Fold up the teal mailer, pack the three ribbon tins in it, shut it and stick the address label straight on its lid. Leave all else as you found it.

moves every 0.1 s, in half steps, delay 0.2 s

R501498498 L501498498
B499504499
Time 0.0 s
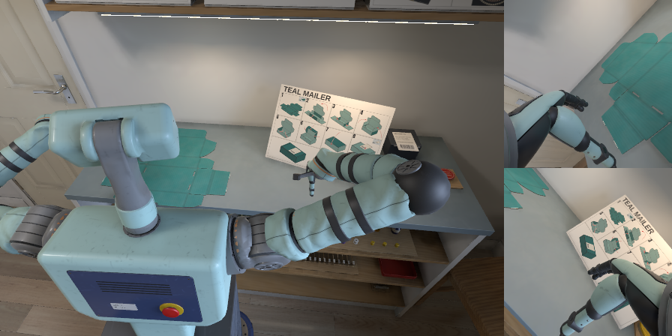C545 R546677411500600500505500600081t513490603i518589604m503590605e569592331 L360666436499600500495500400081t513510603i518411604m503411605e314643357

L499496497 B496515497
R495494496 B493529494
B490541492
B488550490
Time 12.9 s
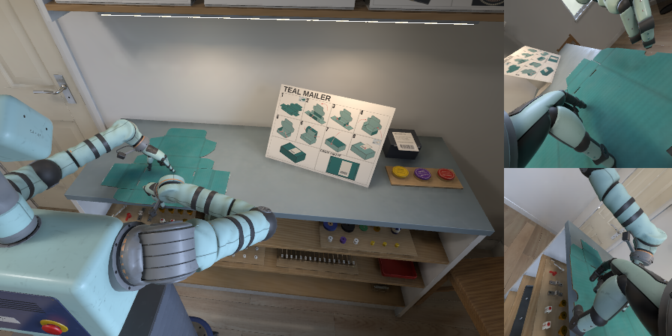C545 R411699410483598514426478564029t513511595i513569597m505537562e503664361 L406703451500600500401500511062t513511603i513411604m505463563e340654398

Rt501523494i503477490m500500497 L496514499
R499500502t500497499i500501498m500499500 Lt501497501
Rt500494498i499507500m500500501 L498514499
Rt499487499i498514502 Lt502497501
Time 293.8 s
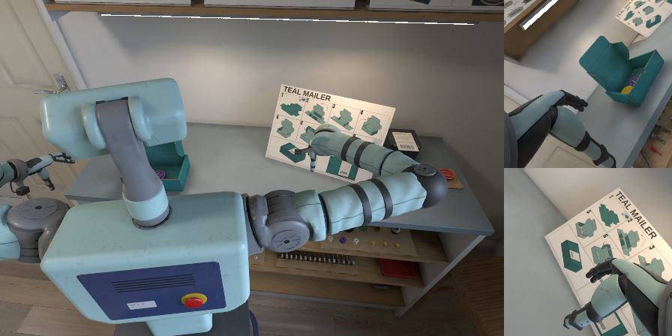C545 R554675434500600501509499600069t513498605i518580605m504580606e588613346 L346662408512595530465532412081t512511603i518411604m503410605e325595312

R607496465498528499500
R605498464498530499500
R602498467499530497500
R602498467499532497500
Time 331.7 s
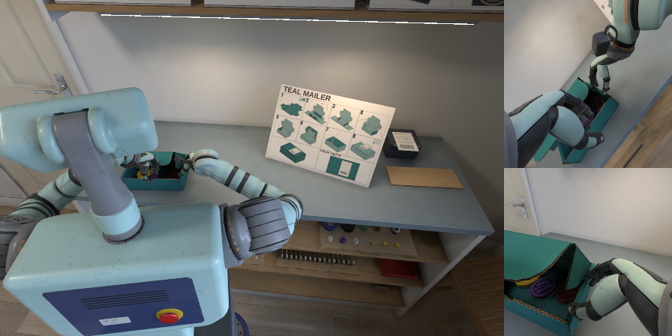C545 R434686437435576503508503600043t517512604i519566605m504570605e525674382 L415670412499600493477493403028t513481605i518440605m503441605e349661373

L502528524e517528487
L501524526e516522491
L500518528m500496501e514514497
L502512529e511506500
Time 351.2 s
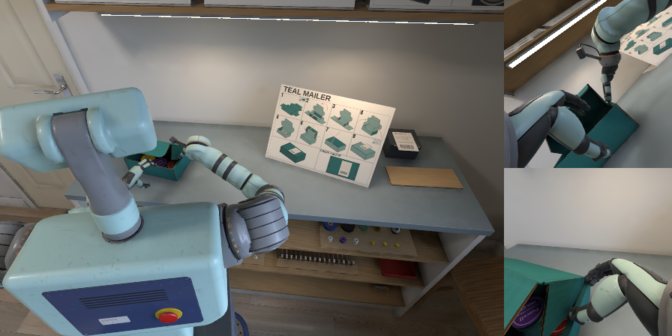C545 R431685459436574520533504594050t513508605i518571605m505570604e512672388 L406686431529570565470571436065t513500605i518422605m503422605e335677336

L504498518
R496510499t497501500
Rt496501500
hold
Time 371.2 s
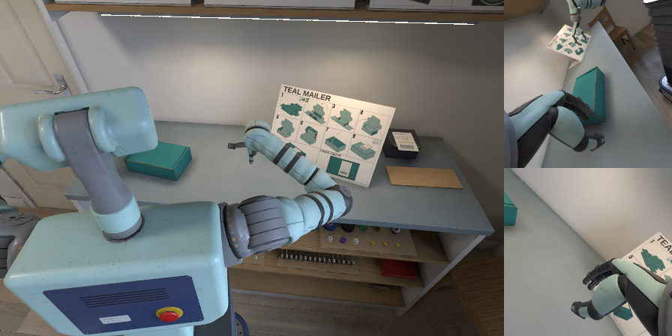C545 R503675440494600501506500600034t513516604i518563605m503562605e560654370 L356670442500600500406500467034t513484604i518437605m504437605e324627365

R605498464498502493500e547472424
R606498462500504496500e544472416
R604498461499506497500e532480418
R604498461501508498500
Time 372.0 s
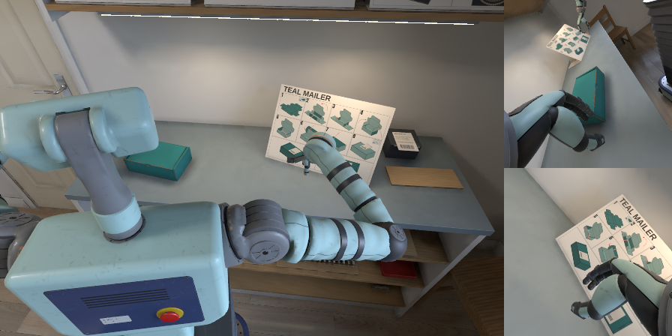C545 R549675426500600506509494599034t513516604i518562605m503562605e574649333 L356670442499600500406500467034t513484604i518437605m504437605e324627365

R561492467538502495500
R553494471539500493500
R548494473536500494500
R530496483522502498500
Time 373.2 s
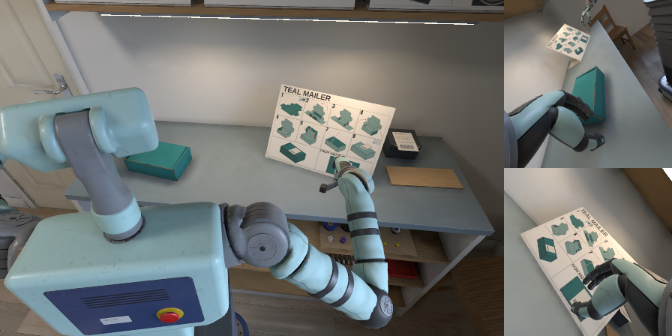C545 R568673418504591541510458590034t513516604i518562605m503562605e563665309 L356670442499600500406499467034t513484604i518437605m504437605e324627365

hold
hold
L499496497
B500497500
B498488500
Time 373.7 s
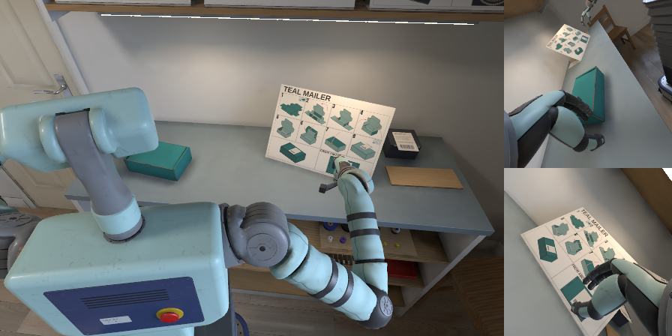C545 R568673418504591541510458590034t513516604i518562605m503562605e563665309 L356670442499600500406499467034t513484604i518437605m504437605e324627365

B496476499
L511492498499500502500 B494464499
B493454499
B492446499
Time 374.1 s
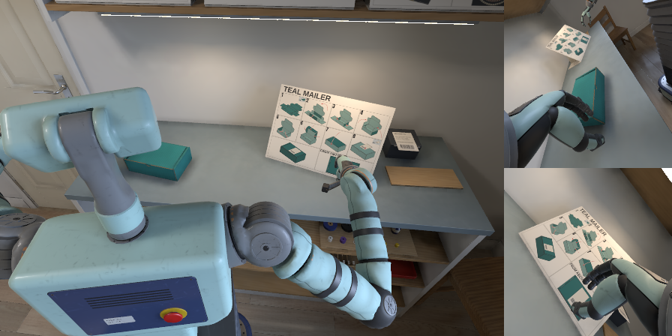C545 R573672417505591541510458590034t513516604i518562605m503562605e573665308 L362671441500600500406500467034t513484604i518437605m504437605e334627365

B490441499
B490439499
B490439498
B491442498
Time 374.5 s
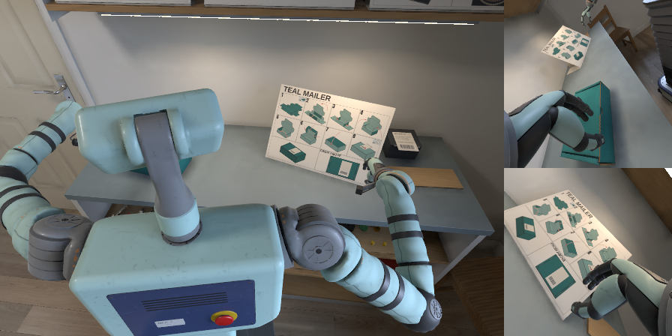C545 R600673416504591541510458590034t513516604i518562605m503562605e598665307 L389670441499600500405499467034t513484604i518437605m504437605e359627364

B492448499
B493456499
R494494498501500498500 B494467499
B496479500
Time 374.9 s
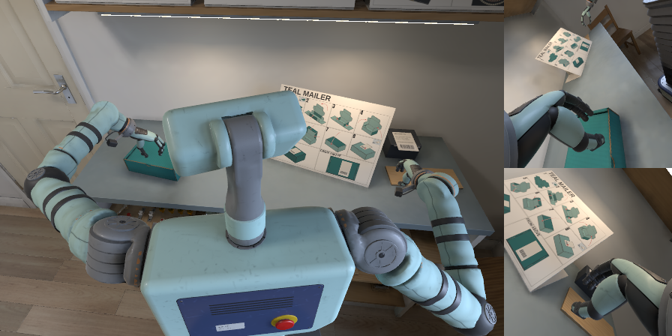C545 R626673414504591541511458590034t513516604i518562605m503562605e621665305 L414670440499600500405499468034t513484604i518437605m504437605e383627363

hold
R490492498
hold
hold
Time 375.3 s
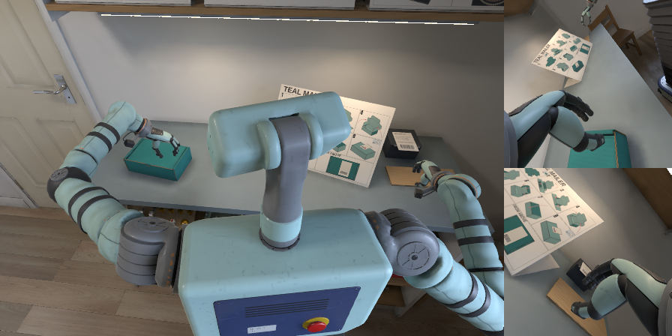C545 R633673413504591542510458590034t513516604i518562605m503562605e627666305 L422670439499600500405499468034t513484604i518437605m504437605e388627363

hold
hold
hold
hold
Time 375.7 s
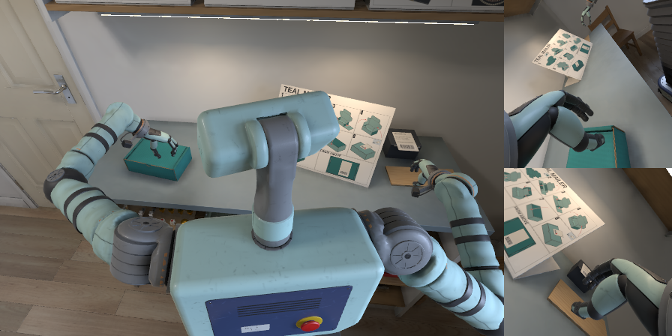C545 R632673413505591542510458590034t513516604i518562605m503562605e627665304 L421670439499600500405499468034t513484604i518437605m504437605e388627363

hold
hold
R519492535516500497500
R540486572534500495500
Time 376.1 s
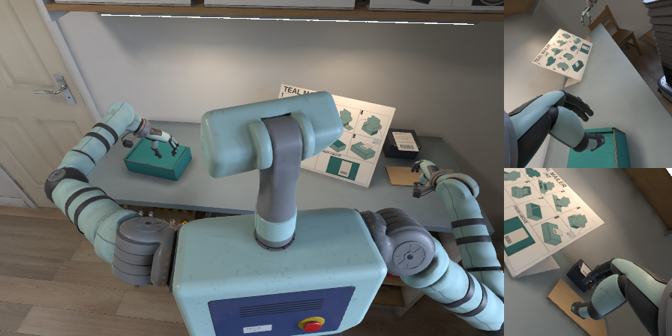C545 R632673413505591542510458590034t513516604i518562605m503562605e627666305 L421670439499600500405499468034t513484604i518437605m504437605e388627363

R547484586538500495500
R547484588538500495500
R545484587540500496500
R541484579538500495500e506498564
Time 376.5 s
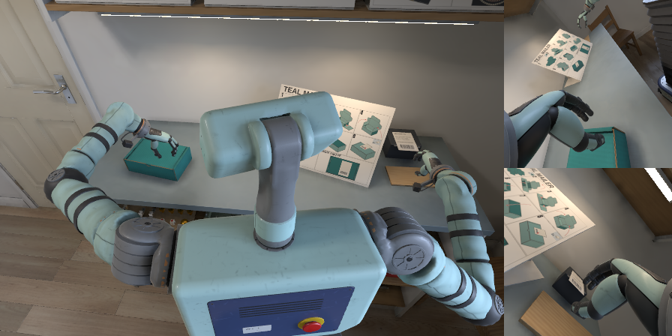C545 R639671427506581558509442581034t513516604i518562605m503562605e625671314 L421670439499600500405499468034t513484604i518437605m504437605e388627363

R528488546525502496500e506496541
R512494513e501500515
R503494499503500499500e499502504
Re497502503
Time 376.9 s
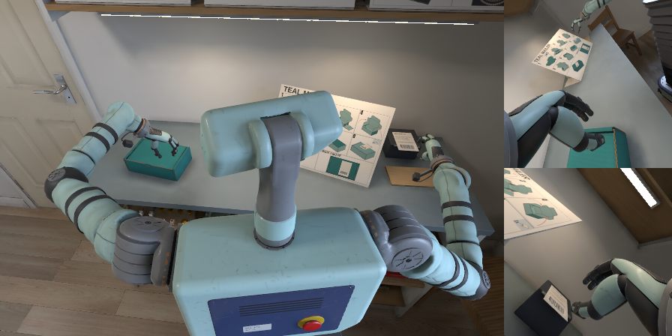C545 R647668444508565576507424564034t513516604i518562605m503562605e626671326 L421670439499600500405499468034t513484604i518437605m504437605e388627363

hold
R499498497
R500502500503500499500t500503500i500498500m500497500
R500520511509500499500t500502500i500499500m500499500
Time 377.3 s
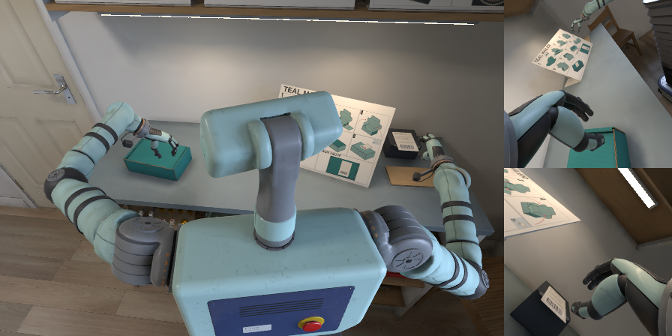C545 R647668444508564576507423564034t513516604i518562605m503562605e626671326 L421670439499600500405499468034t513484604i518437605m504437605e388627363

R508540520515502499500t500501500e473528526
R511552523518502498500t500501500m501500500e421578558
R507554528520500497500t500507499i500496500m500497500e393586582
R503550537518500496500t500502500i500497500
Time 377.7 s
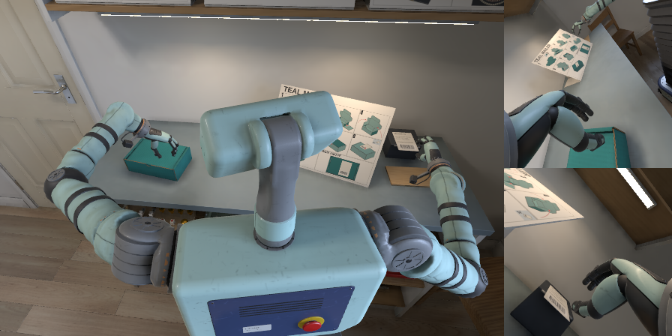C545 R649674447509558581507419558031t513518604i517561605m503561605e618678332 L421670439499600500405499468034t513484604i518437605m504437605e388627363

R504540546514502497500t500505499i500497499
R506524553510502497500t500498500i500499500
R505510557
R505502538t500498501i500501501
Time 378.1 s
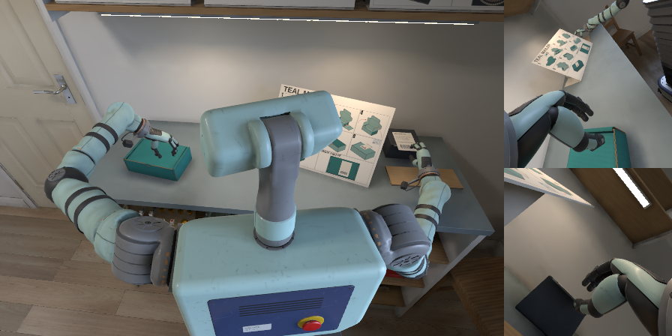C545 R650684457509547588505412547024t513522604i517558605m503558605e603684352 L421670439499600500405499468034t513484604i518437605m504437605e388627363

Rm500501500
hold
hold
hold
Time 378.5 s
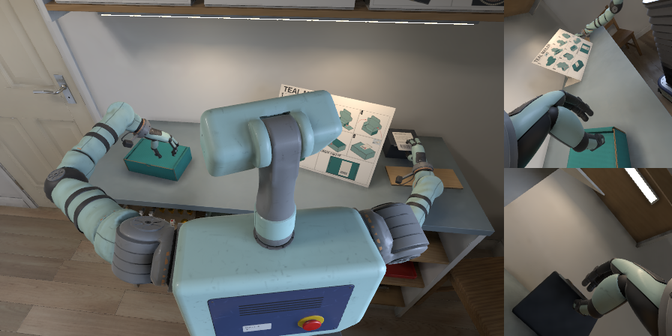C545 R650685464510547588505412546026t513520605i517559605m503558605e602682358 L421670439499600500405499468034t513484604i518437605m504437605e388627363

R500496500
Rt500505500i500495500m500496500
Rt500506500i500494500m500495500
Ri500494500
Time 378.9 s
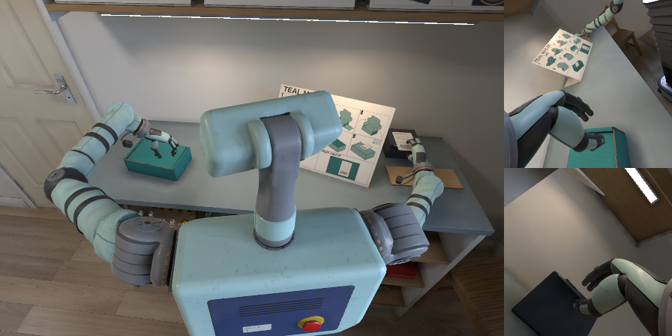C545 R651685464510547588505412546026t513520605i517559606m503559605e603682358 L421670439499600500405499468034t513484604i518437605m504437605e388627363

Rt500505500i500494500m500495500
Rt500505500i500494500m500495500
Rt500505500i500494500m500495500
Rt500505500i500493500m500495500
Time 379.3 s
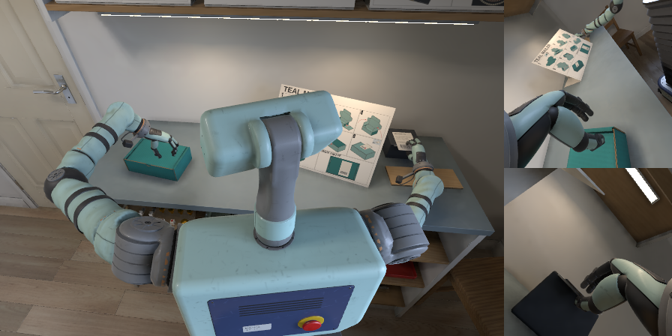C545 R651685464510547588505412547013t513527605i517552606m503553605e603682358 L421670439499600500405499468034t513484604i518437605m504437605e388627363

Rt500505500i500493500m500495500
Rt500505500m500495500
Rt500506500m500495500
Rt500503499i500496499m500499500
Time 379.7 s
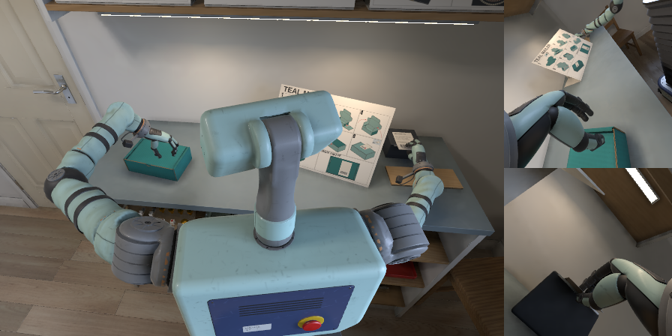C545 R651685464510547588505412547003t513531605i518545606m503548605e603682358 L421670439499600500405499468034t513484604i518437605m504437605e388627363

Rt501509496i499492497m501499498
Rt502514493i499488495m501497497
R499498497t502517492i499486494m501496497
Rt502516493
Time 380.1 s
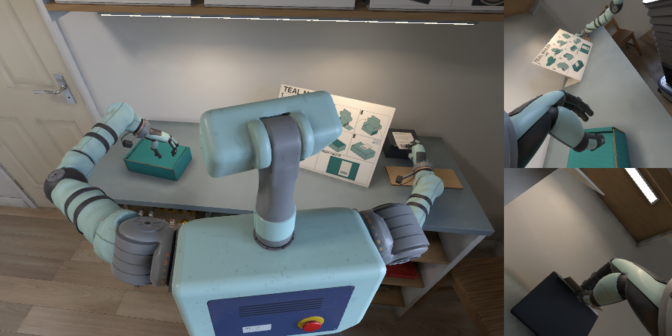C545 R651685464510547588505412546000t513533605i518544606m503545605e603682358 L421670439499600500405499468034t513484604i518437605m504437605e388627363

hold
Rm500497499
hold
Ri493487494m500498500
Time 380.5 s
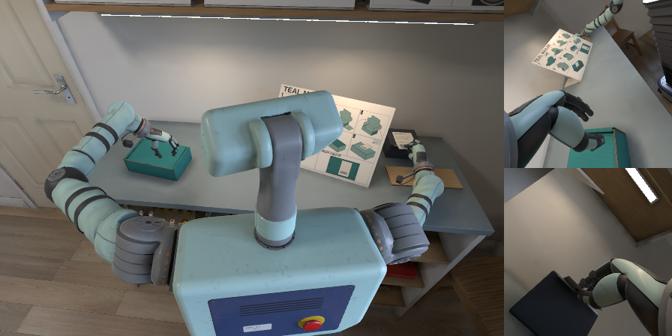C545 R651685464510546588505411546000t514534604i523542606m504544604e602682358 L421670439499600500405499468034t513484604i518437605m504437605e388627363

hold
hold
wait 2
R497494497
R499488497t503516494i495485494
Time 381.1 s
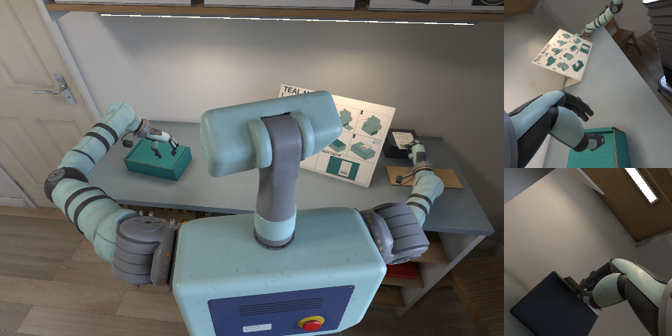C545 R651685464510546588505411546000t513534604i521543606m504544604e602682358 L421670439499600500405499468034t513484604i518437605m504437605e388627363

R498482495
R498468489
R498444478
R497428467i498488495m500496498
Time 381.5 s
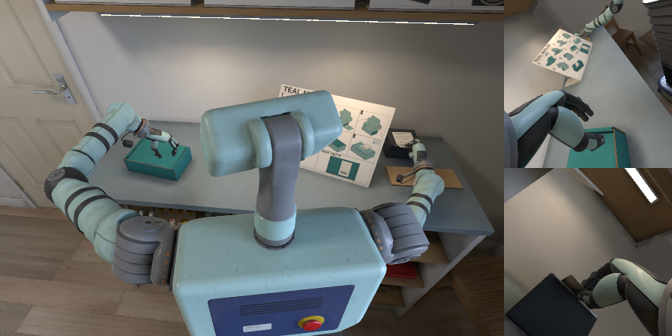C545 R651683464510547588505412547000t513535604i518542606m504545605e604682356 L421670439499600500405499468034t513484604i518437605m504437605e388627363

R496428458e552488434
R493436449e556482425
R489450436e546480417
R484464428e534482414
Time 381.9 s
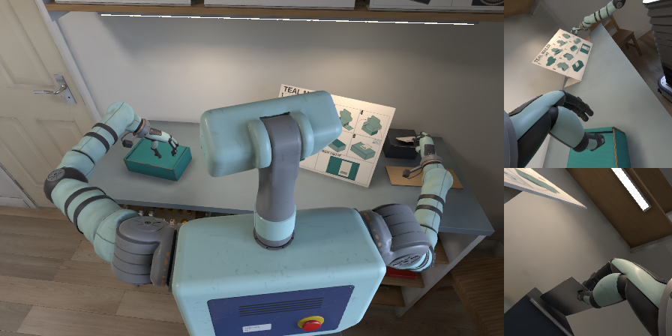C545 R650670457510547588505412547000t513535604i518542605m504545605e612681345 L421670439499600500405499468034t513484604i518437605m504437605e388627363

R479478424e519488413
R475486423e508492415
R473492422
R473496422
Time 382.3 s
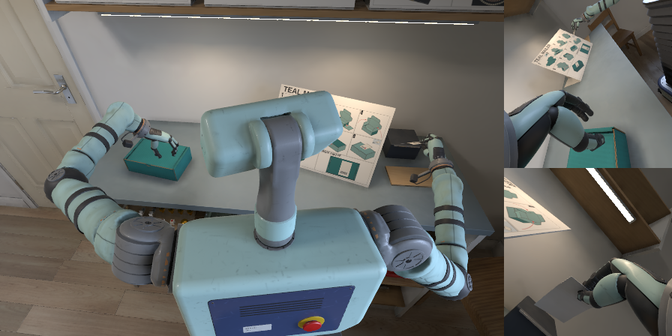C545 R647663443510547588505412547000t513535604i518542605m504545605e621676325 L421670439499600500405499468034t513484604i518437605m504437605e388627363

R473496422
R473496422500498500500
R473498422
R479498435
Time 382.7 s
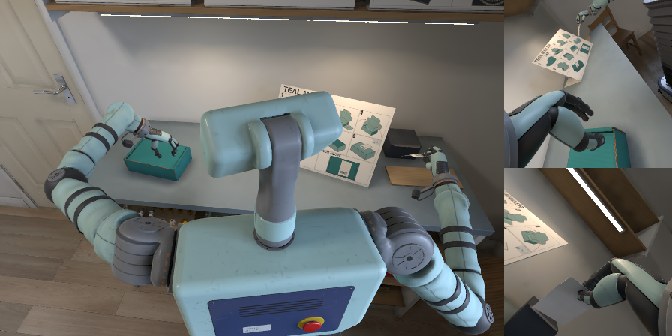C545 R641662425510547588505412547000t513535604i518542605m504545605e620674307 L421670439499600500405499468034t513484604i518437605m504437605e388627363

R490496464t505516494
hold
hold
hold
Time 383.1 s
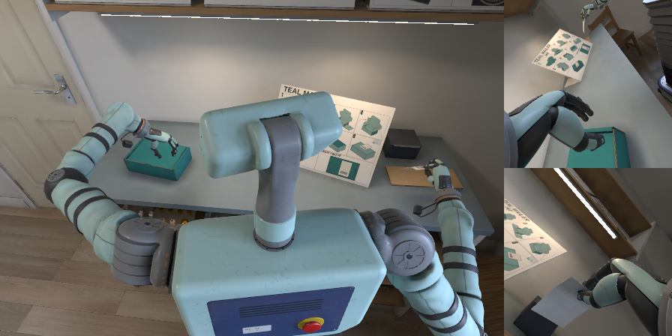C545 R637662412509547588505412547000t513535604i518542605m504545605e612677296 L421670439499600500405499468034t513484604i518437605m504437605e388627363

hold
hold
R501498496
hold
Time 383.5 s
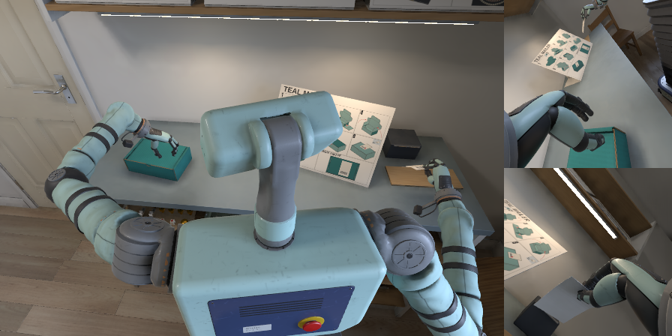C545 R637662413509547588505412547000t513535604i518542605m504545605e612677296 L421670439499600500405499468034t513484604i518437605m504437605e388627363

hold
hold
B500504498
B501512494
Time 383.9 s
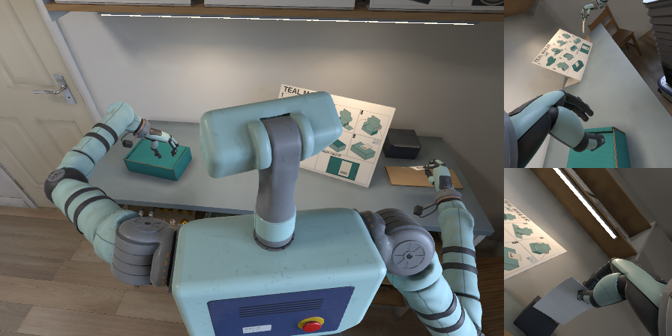C545 R637662413509547588505412547000t513535604i518542605m504545605e611677296 L421670439499600500405499468034t513484604i518437605m504437605e388627363

B503523490
B504533485
B504542481
B505549477
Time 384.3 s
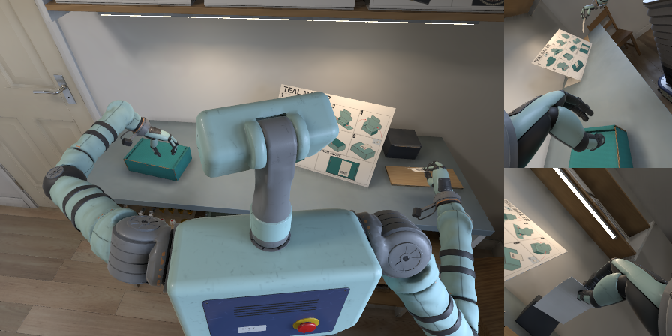C545 R634663410511547588506412547000t513535604i518542605m504545605e602677293 L418669441499600500405499470034t513484604i518437605m504437605e380627367

Rt506516493m500495497 B507555474
B508561472
B508564471
B508566469
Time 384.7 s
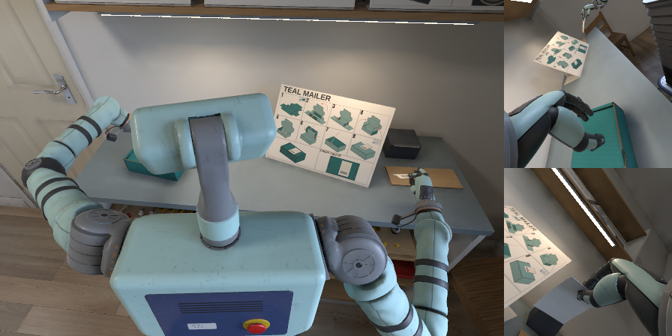C545 R617662401518547586509412546000t513535604i518542605m504545605e576677287 L404670448499600500403499477034t513484604i518437605m504437605e361627377

B508566469
B507564470
B507561472
B507557474
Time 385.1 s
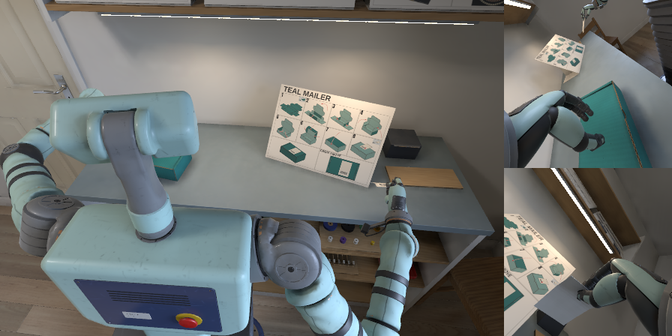C545 R596662392526547584513412545000t513535604i518542605m504544604e545677281 L388670458499600500401499486034t513484604i518437605m504437605e339627392

B506549477
B504541481
B503533485
B503523490
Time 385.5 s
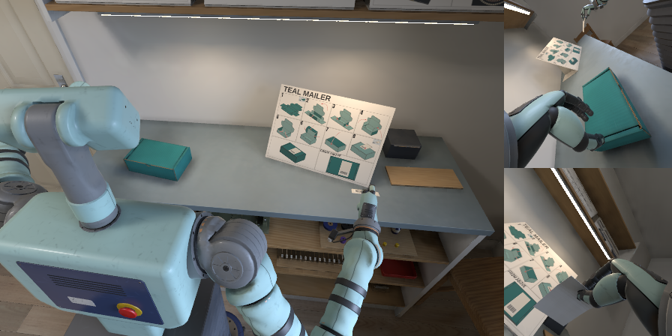C545 R577662386532547582517412544000t513535604i518542605m504544604e520677280 L375670468500600500400499494034t513484604i518437605m504437605e323627404

B502513494
hold
hold
hold
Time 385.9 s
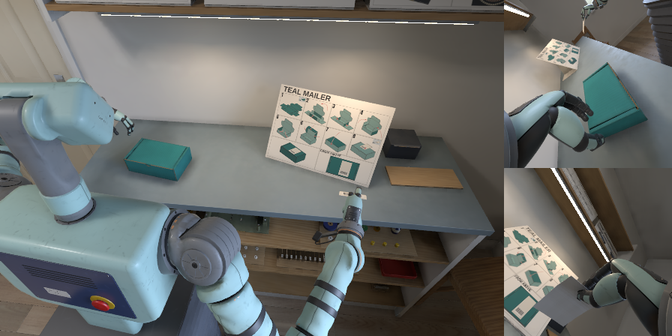C545 R571662384534547581518412544000t513535604i518542605m504544604e513677280 L371670472499600500400499497034t513484604i518437605m504437605e318627408

hold
hold
hold
hold
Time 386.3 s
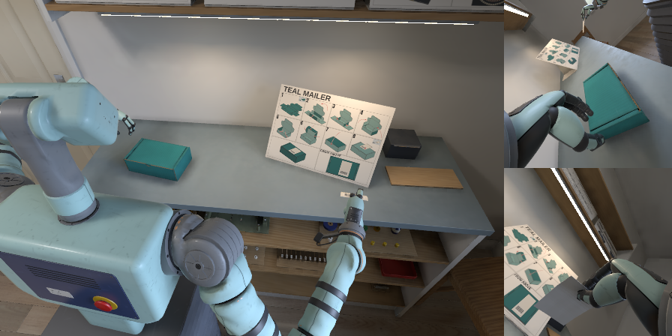C545 R572662383534547581518412543000t513535604i518542605m504544604e513677279 L372670471499600500400499496034t513484604i518437605m504437605e319627408

hold
hold
hold
Re510486491
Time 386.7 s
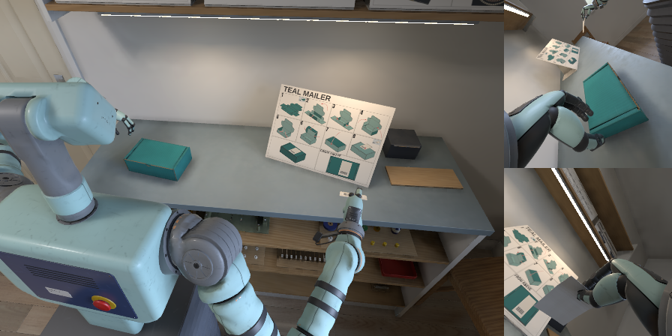C545 R572662384534547581518412544000t513535604i518542605m504544604e513677279 L372670472499600500400499497034t513484604i518437605m504437605e319627408

R496496500e519476484
R474496524e548444473
R443494556500496500500e590400476
R426498569500496500500e596404506
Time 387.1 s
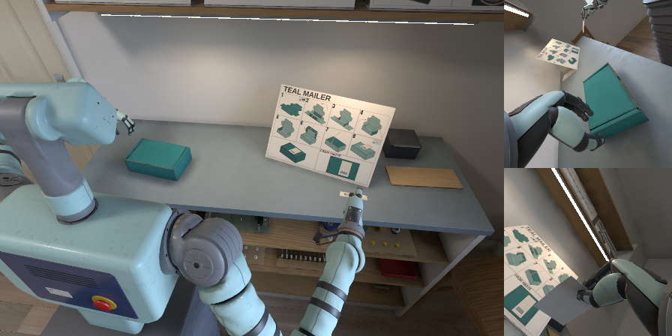C545 R571662385534547581518412543000t513535604i518542605m504544604e519670276 L372670471499600500400499496034t513484604i518437605m504437605e319627408

R423500570
R422498572500498500500
R422496572500496500500
R423494570500494500500
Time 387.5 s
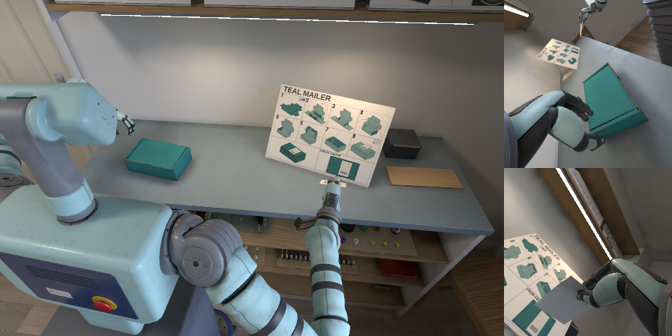C545 R555662400533547582517412543000t513535604i518542605m504544604e536657282 L372670472499600500400499496034t513484604i518437605m504437605e319627408

R423496570e523526581
R423496570499496502500e512538588
R422494572499496502500e502542592
R421494569500494500500t506516493i499489495m500496498e493544593
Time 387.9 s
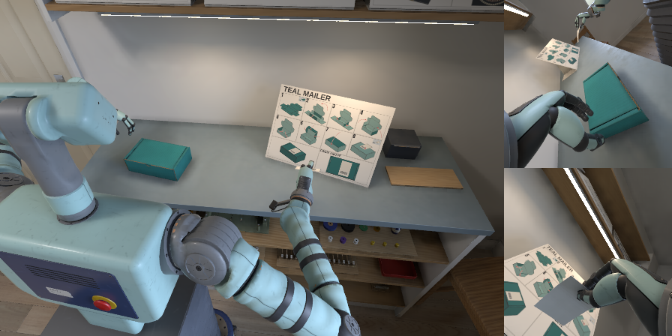C545 R538662416531547583516412544000t513535604i518542605m504544604e541662300 L372670472499600500400499497034t513484604i518437605m504437605e318627408

R419494568e483544594
R415496563500496500500e471546590
R410494554500494500500e462544586
R406494546e453544581
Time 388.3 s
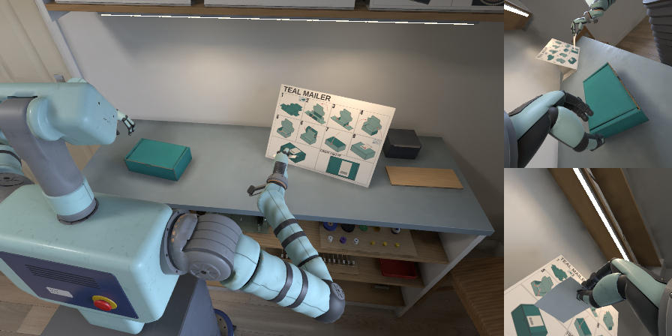C545 R520662431529547583515412544000t514534605i521540605m504545605e536672320 L372670472499600500400499497034t513484604i518437605m504437605e318627408

R403494543501496503500e444542575
R401496538501496503500e437538573
R400496535500496500500e433534567
R399496531500496500500e424532562
